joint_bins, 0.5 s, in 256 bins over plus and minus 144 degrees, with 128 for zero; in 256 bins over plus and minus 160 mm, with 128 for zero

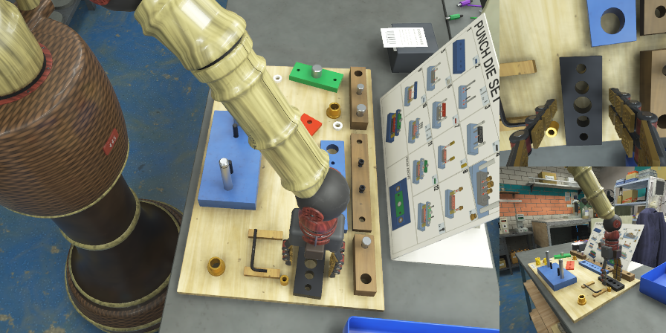R joints 11 53 24 69 0 34 73, 697 -132 903, 0 -1 -100, 99 11 0, 76. Torso joints 425. Base. Camera 713 -472 1774, -19 51 -84, 96 28 -5

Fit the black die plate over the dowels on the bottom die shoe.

128 128 128 128 128 128 128 86 128 128 128 128
